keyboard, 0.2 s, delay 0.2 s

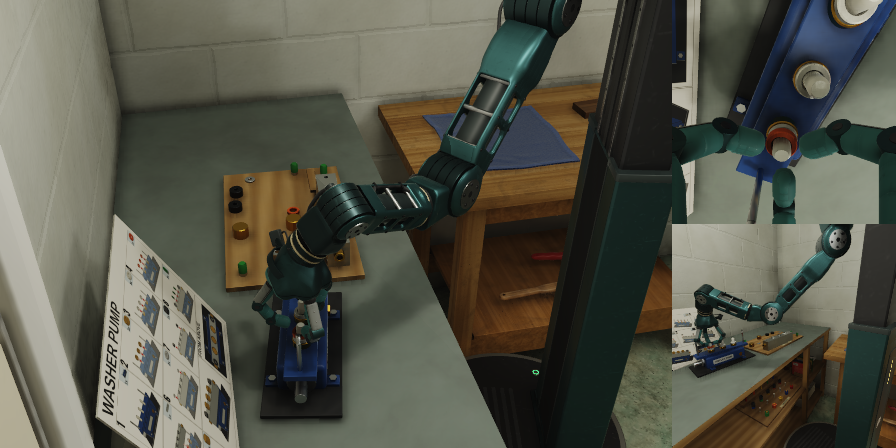R -69 824 887, 0 100 1, 100 0 -9, 29, tips 0 -25 134, 19 11 133, -19 11 133. Base. Camera 934, -1 57 82, 100 2 0

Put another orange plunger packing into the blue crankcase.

> a2 r28 w17 e4 z18 index 1 1 1 middle -1 0 1
